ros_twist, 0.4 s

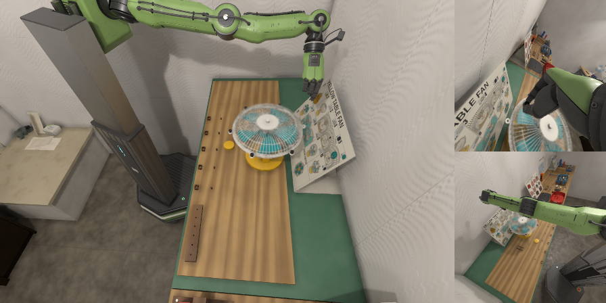R 186 -809 343, -5 -6 -100, -94 -32 7, 0, tips 16 36 124, 17 57 126, 6 45 63, -10 43 56. Base. Camera -507 -908 887, 50 35 -79, 50 -86 -7

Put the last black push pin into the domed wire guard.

twist: {linear: {x: -0.003, y: -0.002, z: -0.001}, angular: {x: 0.00, y: 0.00, z: 0.00}}
gripper: {position: 0.000}
thumb: {thumb_x: 0.000, thumb_y: 0.000, thumb_z: 0.000}
index: {index_x: 0.000, index_y: 0.000, index_z: 0.000}
middle: {middle_x: 0.000, middle_y: 0.000, middle_z: 0.000}
ring: {ring_x: 0.000, ring_y: 0.000, ring_z: 0.000}
cmd_vel: {linear: {x: 0.000, y: 0.000}, angular: {z: 0.004}}
